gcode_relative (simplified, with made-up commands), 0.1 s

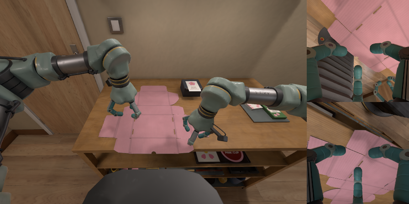R 391 -171 73, 0 11 -99, 1 99 11, 46, tips 0 -34 138, 26 15 133, -26 15 133. L 449 97 159, 0 -4 -100, 97 -23 1, 47, tips 0 34 138, 26 -15 132, -26 -15 132. Base. Head -1 42. Camera 110 -2 530, 74 -1 -67, -1 -100 0

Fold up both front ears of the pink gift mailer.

T1 G91 G1 X0.0 Y-0.1 Z-2.6 A0.0 B0.0 C0.0 S48.5
T2 G91 G1 X-2.0 Y1.7 Z-4.6 A0.0 B0.1 C4.1 S48.9
